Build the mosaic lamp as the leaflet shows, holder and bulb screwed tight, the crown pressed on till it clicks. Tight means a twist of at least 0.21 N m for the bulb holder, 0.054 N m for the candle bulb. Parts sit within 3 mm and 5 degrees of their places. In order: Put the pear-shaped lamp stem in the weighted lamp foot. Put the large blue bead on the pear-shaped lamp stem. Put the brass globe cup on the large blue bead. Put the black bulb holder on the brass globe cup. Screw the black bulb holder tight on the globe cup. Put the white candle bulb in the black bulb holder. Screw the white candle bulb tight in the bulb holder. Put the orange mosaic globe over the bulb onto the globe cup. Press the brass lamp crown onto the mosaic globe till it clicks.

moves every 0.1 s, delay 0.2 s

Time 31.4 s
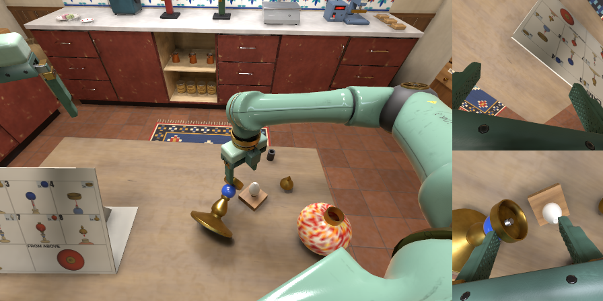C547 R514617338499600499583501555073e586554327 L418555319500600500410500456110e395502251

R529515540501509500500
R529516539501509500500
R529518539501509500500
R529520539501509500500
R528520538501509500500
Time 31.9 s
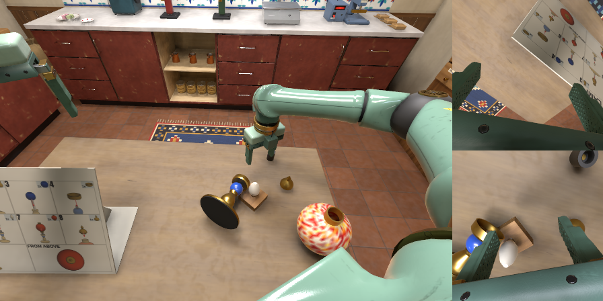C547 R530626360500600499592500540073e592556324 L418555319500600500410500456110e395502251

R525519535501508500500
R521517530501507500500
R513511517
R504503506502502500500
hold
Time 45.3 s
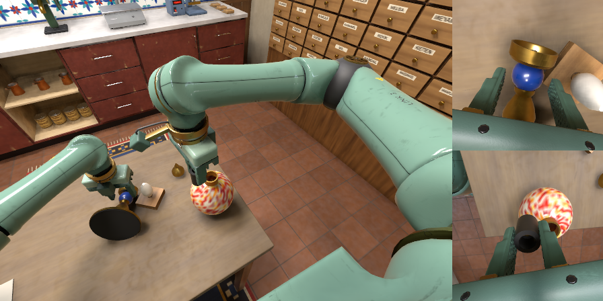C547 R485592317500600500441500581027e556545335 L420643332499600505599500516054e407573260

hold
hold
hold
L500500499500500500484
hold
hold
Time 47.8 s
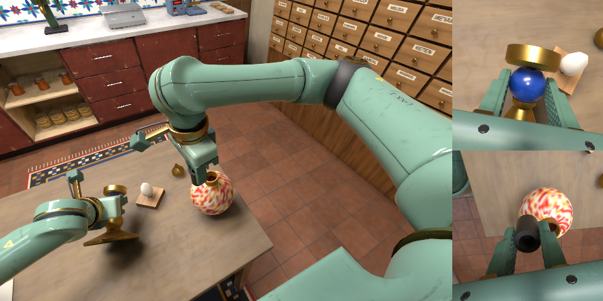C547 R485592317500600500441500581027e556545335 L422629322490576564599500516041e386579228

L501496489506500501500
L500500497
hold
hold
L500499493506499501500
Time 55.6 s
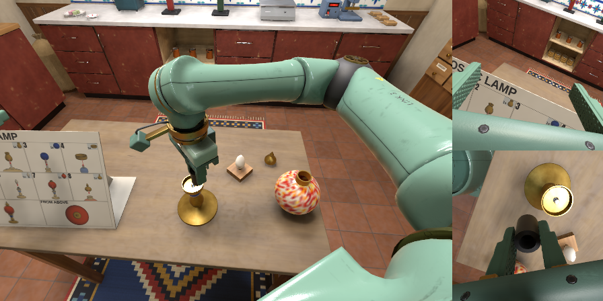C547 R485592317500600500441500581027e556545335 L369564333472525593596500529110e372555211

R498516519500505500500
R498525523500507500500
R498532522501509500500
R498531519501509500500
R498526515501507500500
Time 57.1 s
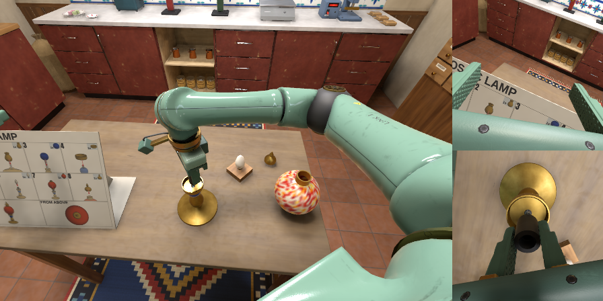C547 R479611329501600500452500588027e552558332 L369564333471525593596500530110e372555211

R501507500
R500507500
R500506500
R501504499500504500500
R501502500500523500500
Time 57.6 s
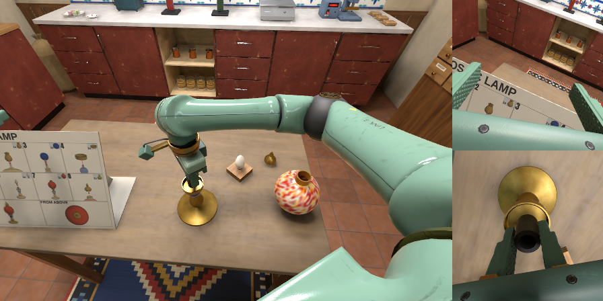C547 R478615329500600500447500585027e551561331 L369564333471525593596500529110e372555211

R501502500500544500500
R501502500500554500500
R501502500500555500500
R501502500500555500500
R501502500500557500500
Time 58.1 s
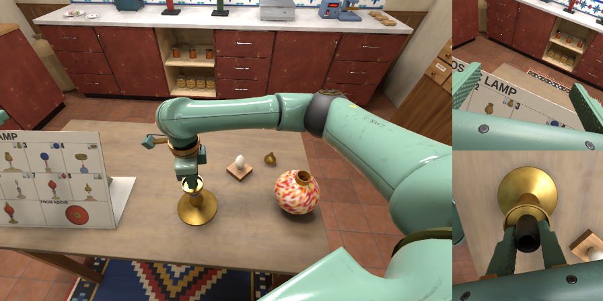C547 R478616329500600500500500600027e551559332 L369564333471525593596500529110e372555211

R501502500500557500500
R501502500500556500500
R501502500500555500500
R501502500500556500500
R501502500500557500500
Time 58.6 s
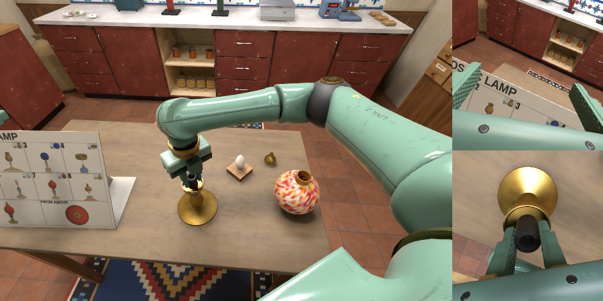C547 R478616329500600500586500551027e551554333 L369564333471525593596500529110e372555211

R501502500500556500500
R501502500500555500500
R501502500500555500500
R501502500499556500500
R501502500499556500500
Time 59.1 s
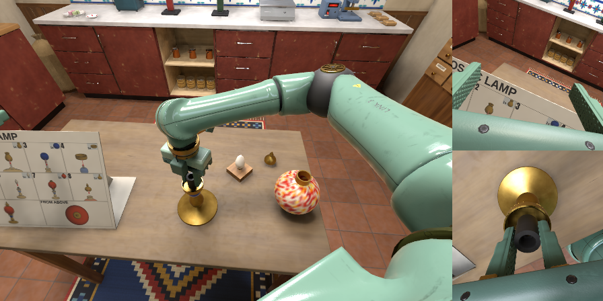C547 R478616329500600500587500451027e550548334 L369564333471525593596500529110e372555211

R501502500500557500500
R502502500500556500500
R502502500499556500500
R502502499500556500500
R501502499500556500500
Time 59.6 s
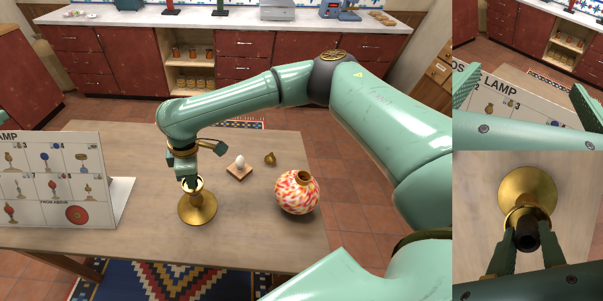C547 R478616329500600500501500400027e549542335 L369564333471525593596500529110e372555211

R501502499499556500500
R501502499500556500500
R501502499500557500500
R501502499500556500500
R501502498500555500500
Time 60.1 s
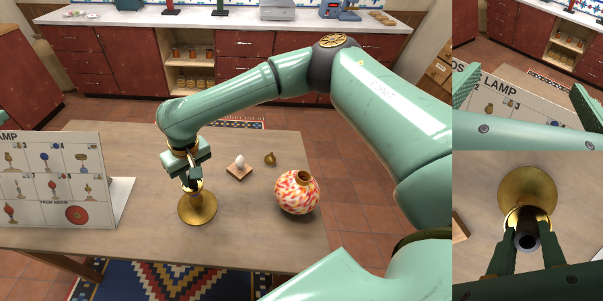C547 R478616330500600501414500449027e546536335 L369564333471525593596500529110e372555211

R501502498500555500500
R501502498500552500500
R501502498500533500500
R500502498500511500500
hold
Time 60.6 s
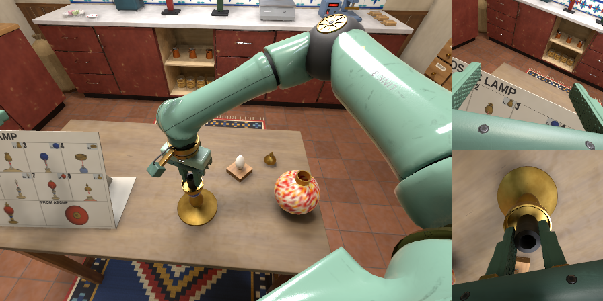C547 R478616330500600501414500552027e544529334 L369564333471525593596500529110e372555211

R500502498500501500500
hold
R500502498500500500514
R500502498500500500512
hold
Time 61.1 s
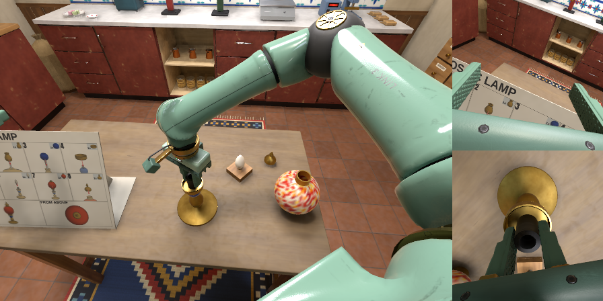C547 R478616330500600501417500556027e543529334 L369564333471525593596500529110e372555211

hold
R501499500500496500500
R501499500500477500500
R500500500500456500500
R500500500500446500500
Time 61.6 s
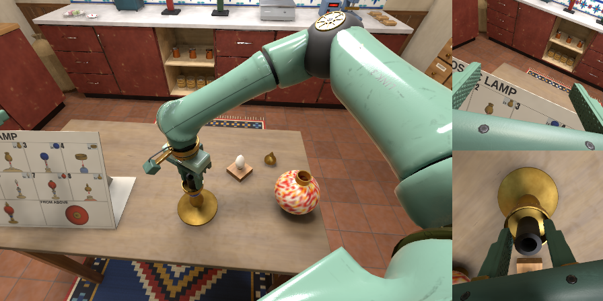C547 R478616329500600501416500554039e543529334 L369564333471525593596500529110e372555211

R501499500500446500500
R501499500500446500500
R500500500500445500500
R500500500500445500500
R501499500500445500500
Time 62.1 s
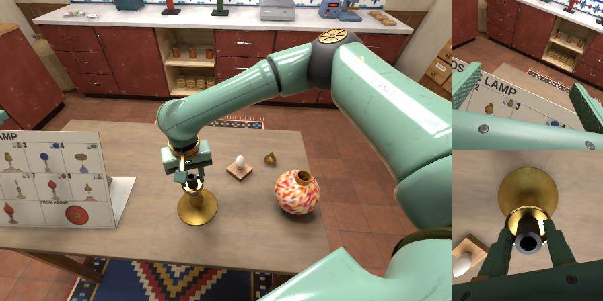C547 R478616329500600500407500463039e546536335 L369564333472525593596500529110e372555211

R501499499500445500500
R500500499500445500500
R500500500500445500500
R500500500500445500500
R500499500500445500500
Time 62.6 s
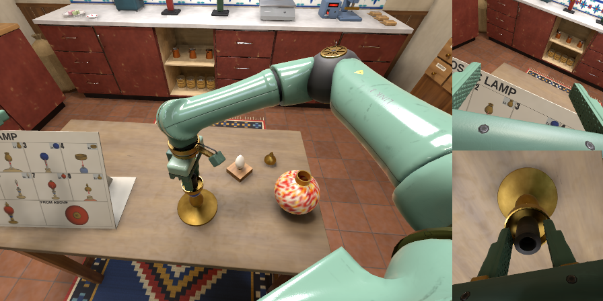C547 R478616329500600500485500401039e549542335 L369564333471525593596500529110e372555211

R501499500500445500500
R501500500500445501500
R500500500500445501500
R500500499500445500500
R500499499501445500500
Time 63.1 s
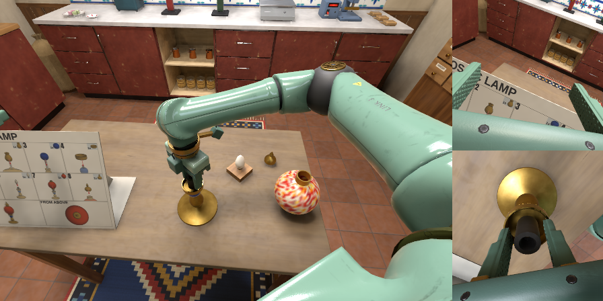C547 R478616329500600499578500438039e550548334 L369564333471525593596500529110e372555211

R500499500501445500500
R501500500500445500500
R500500500500445500500
R500500500500445500500
R500499499500445500500
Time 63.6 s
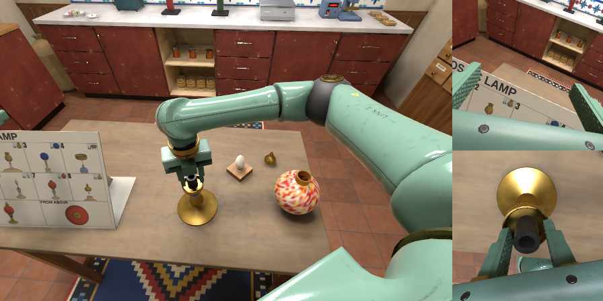C547 R478616329500600500593500536039e551554333 L369564333471525593596500529110e372555211

R501499499500444500500
R501500500500445501500
R500500500500449500500
R500499500500468500500
hold
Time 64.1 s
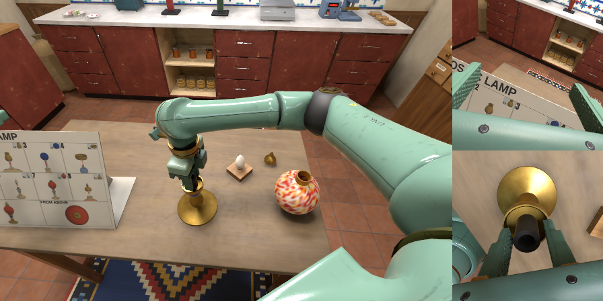C547 R478616329500600500515500599039e551559332 L369564333471525593596500529110e372555211

R501500499500499500500
hold
hold
hold
R499499500
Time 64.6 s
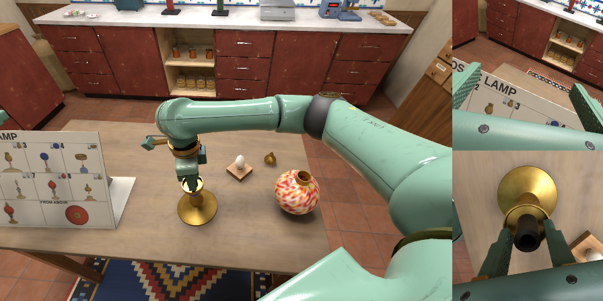C547 R478616329500600500486500599039e551561331 L369564333471525593596500529110e372555211

hold
hold
hold
R500500499500500500461
hold
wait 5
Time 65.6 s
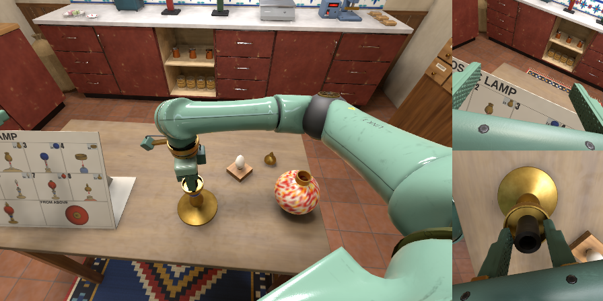C547 R478616329500600500487500599039e551561331 L369564333471525593596500529110e372555211

hold
R500499500500512500500
R500499500500535500500
R500499500500550500500
R500499500500554500500
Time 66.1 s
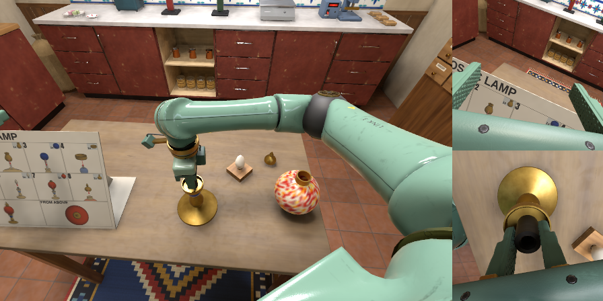C547 R478616329500600500511500599027e551559332 L369564333471525593596500529110e372555211

R500499500500555500500
R500499499500555500500
R500499499500556500500
R500499499500555500500
R500499499500555500500
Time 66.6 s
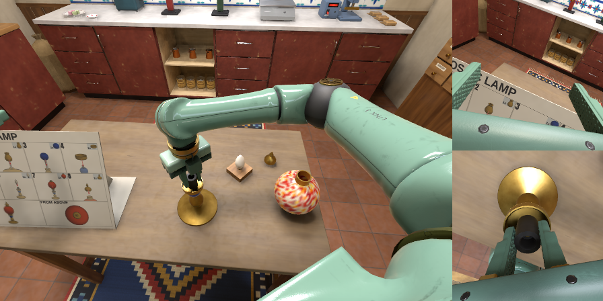C547 R478616329500600500586500551027e551555333 L369564333471525593596500529110e372555211

R500499499500554500500
R500499499500556500500
R500499499500556500500
R500499499500555500500
R500499499500555500500
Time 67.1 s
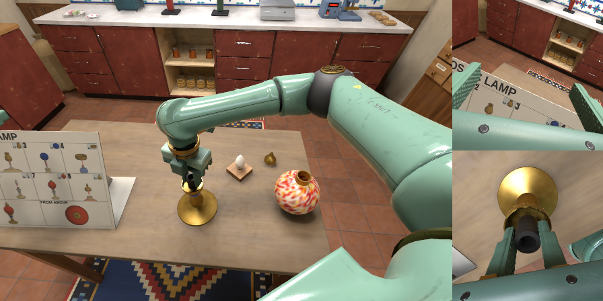C547 R478616329500600500587500450027e550549334 L369564333471525593596500529110e372555211

R500499499500554500500
R500499499499554500500
R500499499499555500500
R500499499500556500500
R500499499499555500500
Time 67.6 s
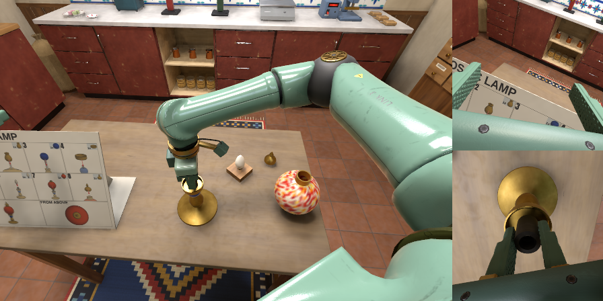C547 R478616329500600500501500400027e549543335 L369564333471525593596500529110e372555211

R500499499499555500500
R500499499500555500500
R500499499499555500500
R500499499499555500500
R499499499499556500500
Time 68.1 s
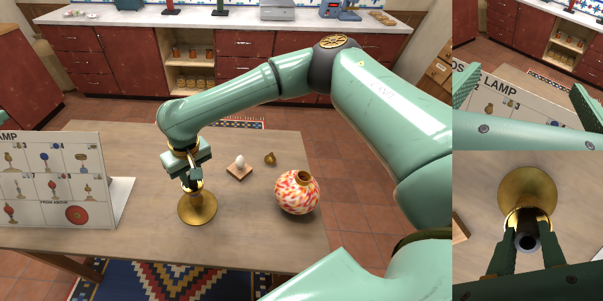C547 R478616329500600501414500449027e547537335 L369564333471525593596500529110e372555211

R499500499499555500500
R500500499500555500500e491483497
R500500499500543500500
R500500499500520500500
hold
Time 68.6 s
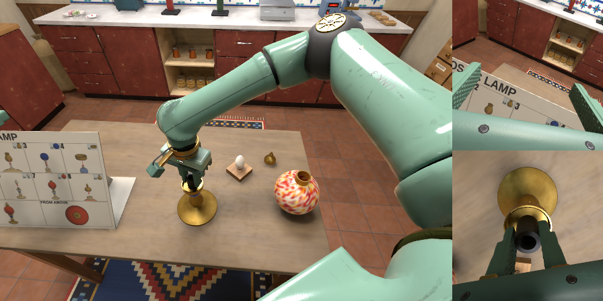C547 R478616330500600501412500547027e544530334 L369564333471525593596500530110e372555211

hold
hold
R500499499500500500515
R500499499500500500512
R500500499
hold
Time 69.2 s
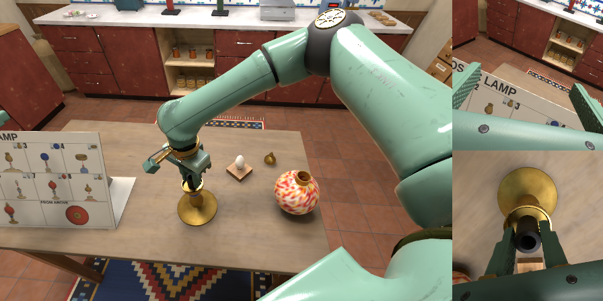C547 R478616329500600500417500556040e543528333 L369564333471525593596500529110e372555211

R500499500500487500500
R500499500500465500500
R500500500500449500500
R501500500500445500500
R501500500500445500500
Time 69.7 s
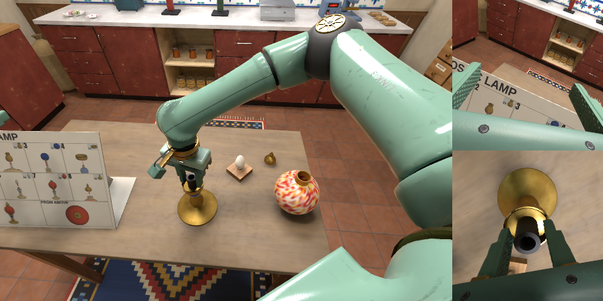C547 R478616329500600500403500525039e544530334 L369564333471525593596500529110e372555211

R501500500500445500500
R500500500500445500500
R500500500500446500500
R500499500500445500500
R501499500500445500500
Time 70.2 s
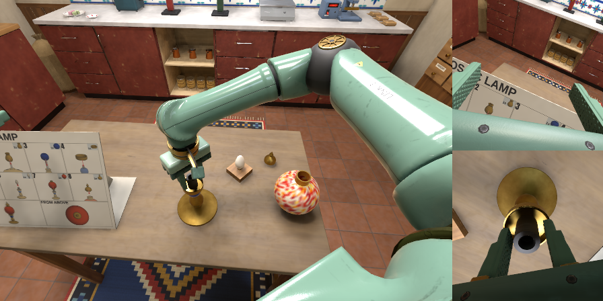C547 R478616329500600500430500429039e547537335 L369564333471525593596500529110e372555211

R501500499500445501500
R500500499500445501500
R500500500501445500500
R500500500501445500500
R500500500500445500500
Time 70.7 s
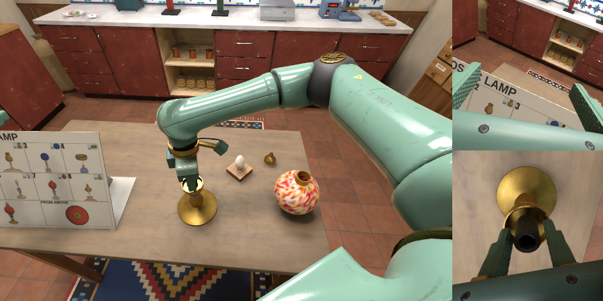C547 R478616329500600500537500407039e549545334 L369564333471525593596500529110e372555211

R501500500500445500500
R501499500500445500500
R500499499500444500500
R500500499500446500500
R500500500500445501500
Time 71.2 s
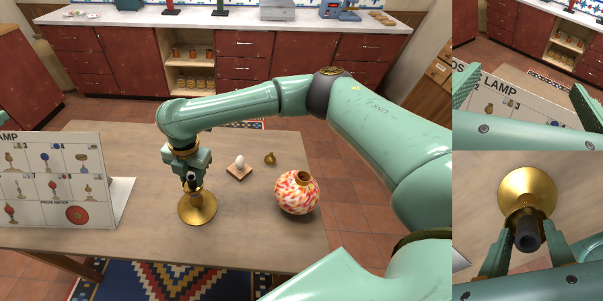C547 R478616329500600499597499475039e550550334 L369564333471525593596500529110e372555211

R501500500500445501500
R501500500501445500500
R500500499501445500500
R500499499500445500500
R500499500500445500500
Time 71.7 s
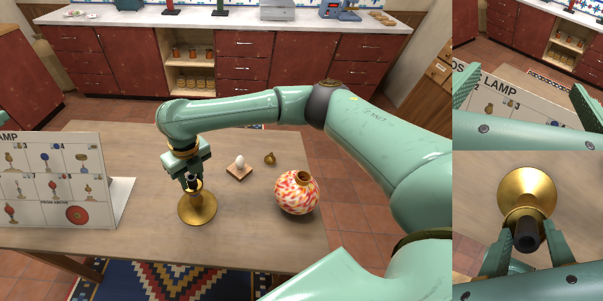C547 R478616329500600500570500571039e551555333 L369564333471525593596500529110e372555211

R500500500500445500500
R500500500500457500500
R501500500500480500500
hold
hold
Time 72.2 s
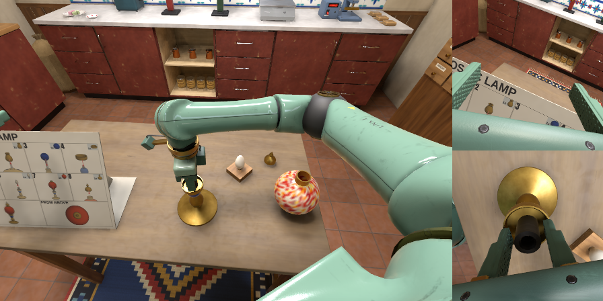C547 R478616329500600500488500599039e551560332 L369564333471525593596500529110e372555211

hold
R500499499500500500461
hold
hold
R500500500
R500500500500513500500
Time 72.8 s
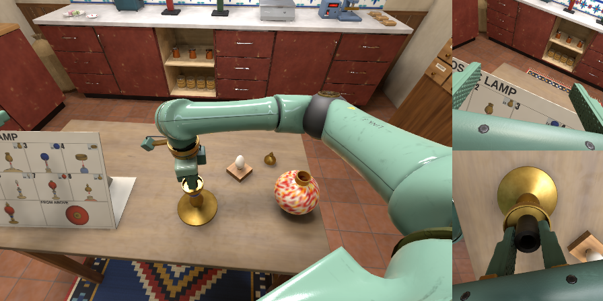C547 R478616329500600500486500599027e551561331 L369564333471525593596500529110e372555211

R500500500500535500500
R500500500500550500500
R500500500500555500500
R500500500500555500500
R500500500500554500500
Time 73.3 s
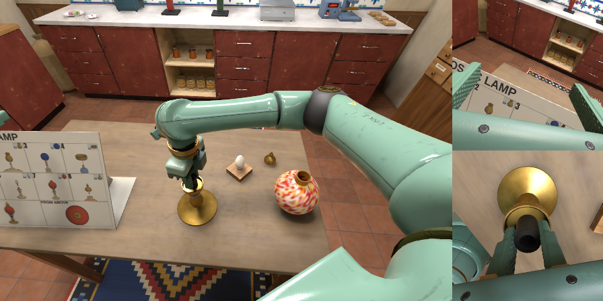C547 R478616329500600500541500591027e551558332 L369564333471525593596500529110e372555211

R500500500500555500500
R500500500500555500500
R500500500500556500500
R500500500500556500500
R500500500500555500500
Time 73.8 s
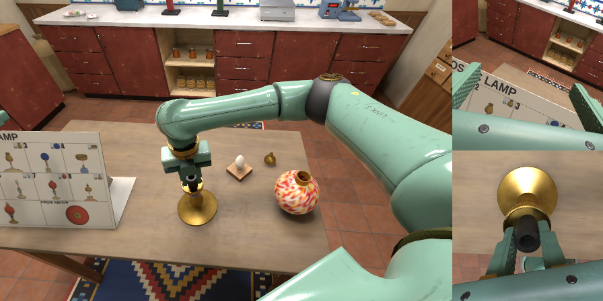C547 R478616329500600500599500511027e550553334 L369564333471525593596500529110e372555211

R500500500500554500500
R500500500500554500500
R500500500500555500500
R500500499500555500500
R500500499500555500500
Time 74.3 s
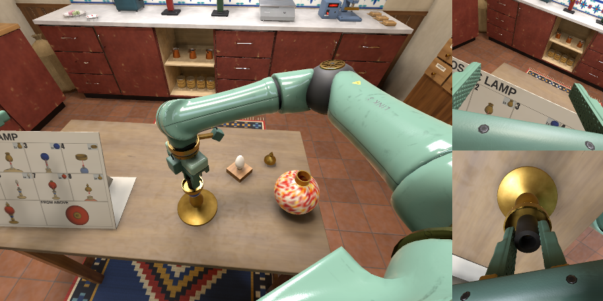C547 R478616329500600500559500419027e549547334 L369564333471525593596500529110e372555211

R500500499500554500500
R500500499500554500500
R500500499500555500500
R500500499500555500500
R500500499499555500500
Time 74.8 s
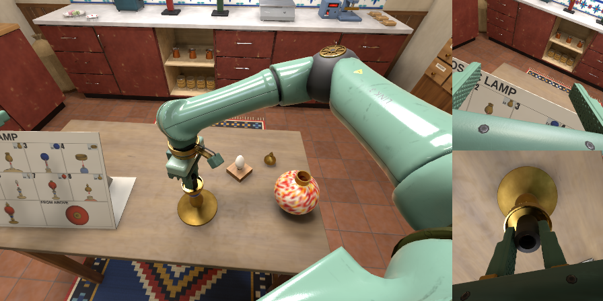C547 R478617330500600500460500408027e548541335 L369564333471525593596500529110e372555211

R500500499499556500500
R500500499499556500500
R500500498499555500500
R500500498499555500500
R500500498499555500500
